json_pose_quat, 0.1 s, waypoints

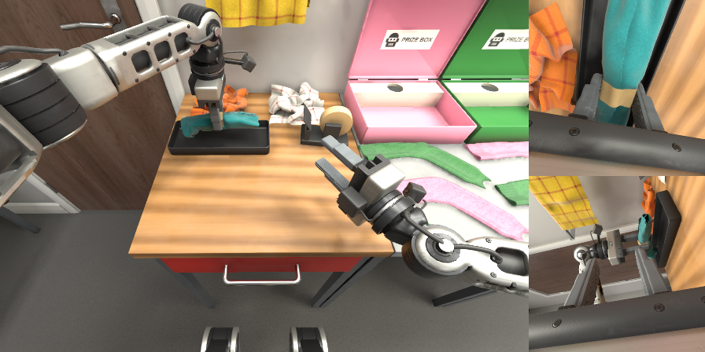R 401 -110 946, 85 53 0, 0 0 -100, 46. L 587 115 875, 0 0 -100, -100 0 0, 36. Base. Head 0 52. Camera 115 0 1249, 62 0 -79, 0 -100 0
{"right": {"position": [0.401, -0.110, 0.946], "rotation": [0.619, -0.619, 0.342, -0.342], "gripper": 0.046}, "left": {"position": [0.587, 0.115, 0.875], "rotation": [0.001, 0.708, -0.706, 0.001], "gripper": 0.036}, "base": [0.000, 0.000, 0.000], "head": [0.000, 0.908]}

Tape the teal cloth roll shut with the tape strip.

{"right": {"rotation": [0.620, -0.620, 0.341, -0.340]}, "left": {"position": [0.587, 0.119, 0.856], "rotation": [0.001, 0.704, -0.710, 0.002], "gripper": 0.031}, "head": [0.000, 0.914]}
